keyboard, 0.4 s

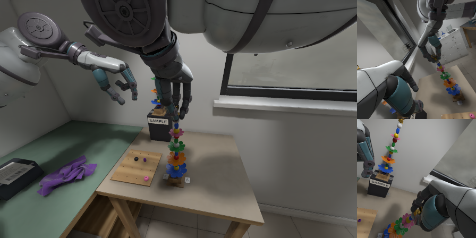R -9 158 305, 1 100 5, 52 -5 86, 1, tips 15 48 151, 34 70 154, 8 71 154. L -185 146 410, 28 96 6, -94 28 -17, 13, tips 21 -34 153, 23 -82 155, 8 -54 93. Base. Head 10 30. Camera 1269, 0 50 87, 100 0 0

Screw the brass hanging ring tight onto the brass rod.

R> x1
